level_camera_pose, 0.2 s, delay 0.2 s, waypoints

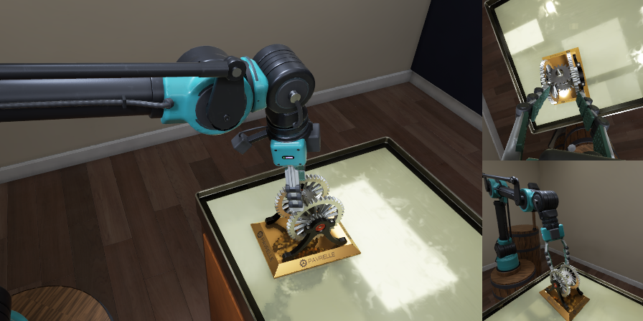R 105 533 536, 19 97 14, -15 17 -97, 60. Camera 701, 0 66 75, 100 0 0
R526633384519597514485517403060

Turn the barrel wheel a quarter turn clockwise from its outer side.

R528633385518598507513504401060
